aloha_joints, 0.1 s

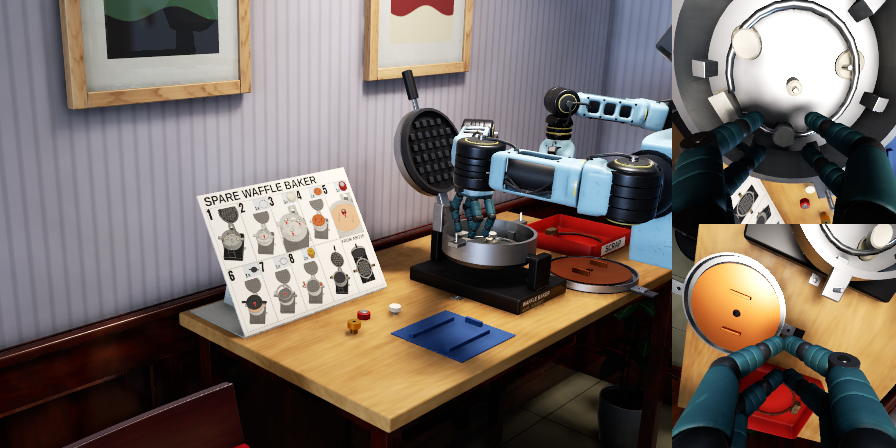R joints 98 52 -86 105 -83 98 -148, 463 -212 202, 0 0 -100, 93 37 0, 0, tips 18 -6 131, 19 6 131, -19 6 131, -19 -7 131. L joints 93 16 -90 75 -88 91 -141, 523 34 145, 0 0 -100, -94 34 0, 37, tips 19 26 131, 19 -27 131, -19 -26 131, -19 26 131. Torso joints 661. Base. Camera -495 1502 664, 68 -68 -28, -71 -71 1
[1.617, 0.273, -1.579, 1.309, -1.530, 1.585, -2.453, 0.33, 0.019, 0.026, 0.131, 0.019, -0.027, 0.131, -0.019, -0.026, 0.131, -0.019, 0.026, 0.131, 1.710, 0.915, -1.509, 1.837, -1.445, 1.710, -2.585, 0.00, 0.018, -0.006, 0.131, 0.019, 0.006, 0.131, -0.019, 0.006, 0.131, -0.019, -0.007, 0.131, 0.661, 0.000, 0.000, 0.000]

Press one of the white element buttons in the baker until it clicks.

[1.685, 0.368, -1.562, 1.347, -1.477, 1.642, -2.179, 0.31, 0.019, 0.026, 0.131, 0.019, -0.026, 0.131, -0.019, -0.026, 0.131, -0.019, 0.026, 0.131, 1.703, 0.738, -1.514, 1.729, -1.454, 1.694, -2.517, 0.00, 0.018, -0.004, 0.129, 0.019, 0.002, 0.129, -0.019, 0.002, 0.129, -0.019, -0.003, 0.129, 0.662, 0.000, 0.000, 0.000]
